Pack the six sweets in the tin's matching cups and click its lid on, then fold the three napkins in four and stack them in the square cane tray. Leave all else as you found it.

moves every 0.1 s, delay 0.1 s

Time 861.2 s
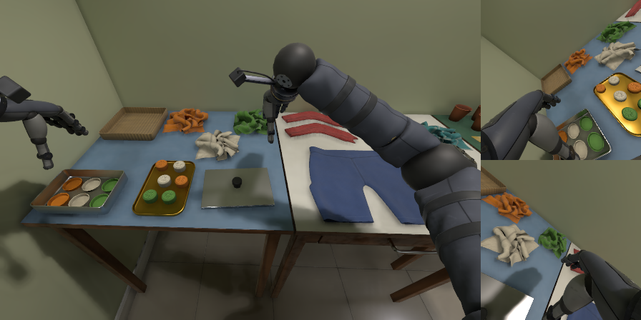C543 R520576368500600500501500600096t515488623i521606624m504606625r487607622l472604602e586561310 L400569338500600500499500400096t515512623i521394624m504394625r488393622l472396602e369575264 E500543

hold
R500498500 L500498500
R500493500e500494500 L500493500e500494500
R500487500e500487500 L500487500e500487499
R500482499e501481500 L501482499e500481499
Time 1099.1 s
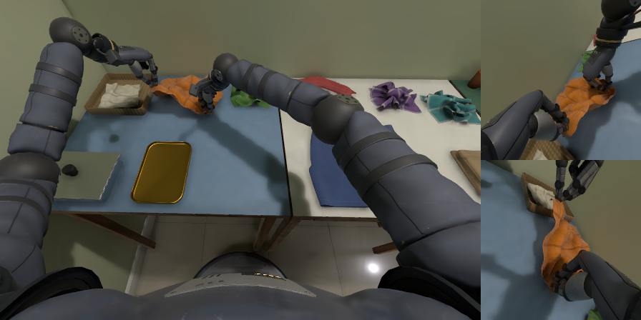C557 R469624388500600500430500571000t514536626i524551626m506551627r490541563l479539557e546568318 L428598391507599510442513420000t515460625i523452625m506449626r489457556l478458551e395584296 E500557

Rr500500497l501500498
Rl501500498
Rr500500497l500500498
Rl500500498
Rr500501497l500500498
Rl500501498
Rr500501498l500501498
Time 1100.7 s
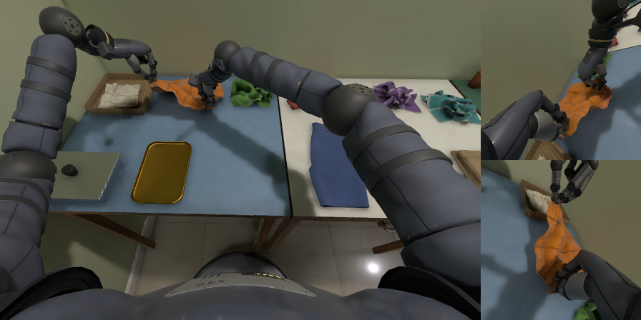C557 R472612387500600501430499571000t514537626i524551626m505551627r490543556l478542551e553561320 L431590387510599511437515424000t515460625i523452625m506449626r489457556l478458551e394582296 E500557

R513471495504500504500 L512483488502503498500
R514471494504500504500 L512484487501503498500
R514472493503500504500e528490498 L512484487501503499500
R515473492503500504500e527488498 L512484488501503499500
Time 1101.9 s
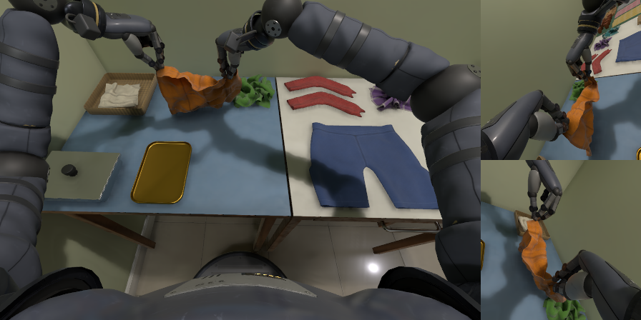C557 R492578374486598514431480570000t514537626i524551626m505551627r490543556l478542551e588551314 L448570370516597516431523431000t515460625i523452625m506449626r489457556l478458551e393580296 E500557

R519481484501500501500 L515491485501500500500
R520483483501500501500e524492489 L515491484
R521485482501500501500e524493487 L515491484500500499500
R522487481e523495486 L515491485
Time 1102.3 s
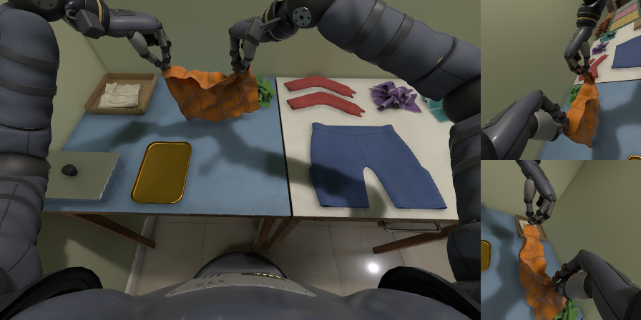C557 R501570367484597517432477569000t514537626i524551626m505551627r490543556l478542551e598548309 L455566363516597517431523431000t515460625i523452625m506449626r489457556l478458551e393580296 E500557

R522488480e523496485 L515491485
R521488480500500501500e522494484 L515491484
R521487481e521496484 L515491484501501499500
R521487481e521497483 L516491484
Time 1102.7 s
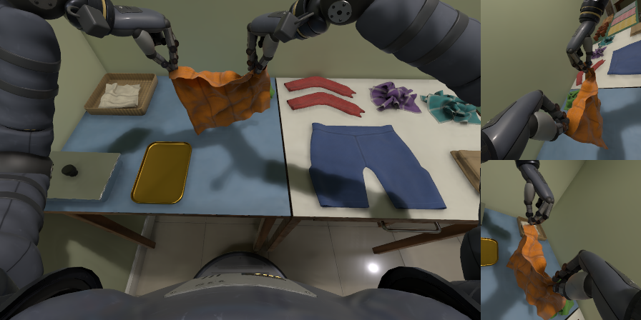C557 R511564358483597518432475569000t514537626i524551626m505551627r490543556l478542551e608546302 L461562356517597517431524432000t515460625i523452625m506449626r489457556l478458551e395579298 E500557

R521488480500499500500 L515491484
R521488480 L515491485
R520488483500500500500 L514491486
R517490486 L512493488
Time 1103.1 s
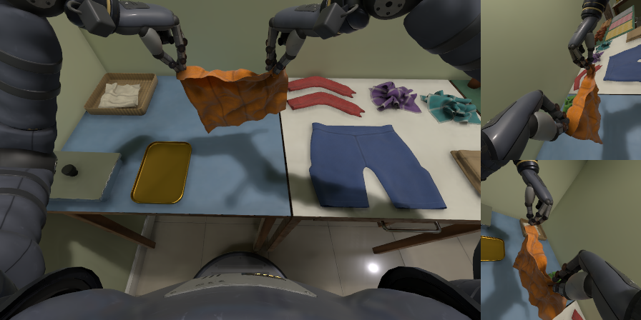C557 R520559349482597518432475569000t514537626i524551626m505551627r490543556l478542551e616545294 L468558349518597518431525432000t515460625i523452625m506449626r489457556l478458551e397577301 E500557

R512493489500500500500 L508494492
R507496493 L505497495
R503498496 L503499497
R501499499
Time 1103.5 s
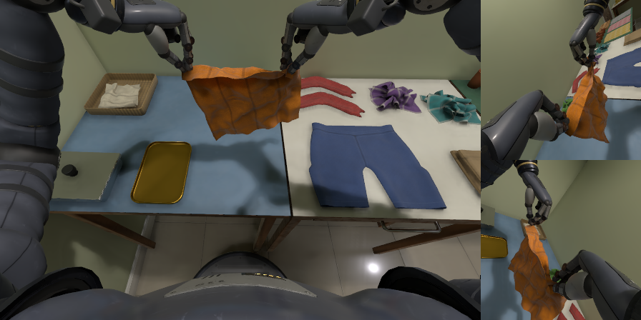C557 R525556345482597518432474569000t514537626i524551626m505551627r490543556l478542551e619544290 L472556346518597518431525432000t515460625i523452625m506450626r489457556l478458551e399576302 E500557

hold
hold
hold
hold
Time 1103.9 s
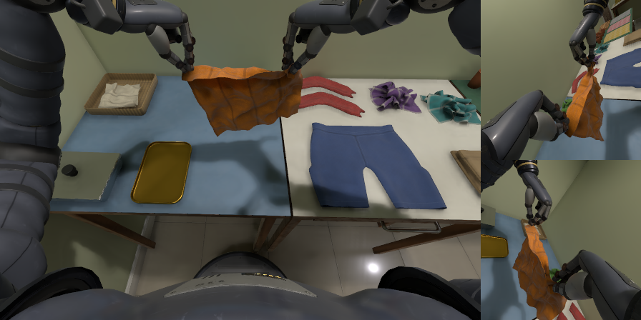C557 R525556345482597518432475569000t514537626i524551626m505551627r490543556l478542551e619544290 L472556345518597518431525432000t515460625i523452625m506450626r489457556l478458551e399576302 E500557

hold
hold
hold
hold
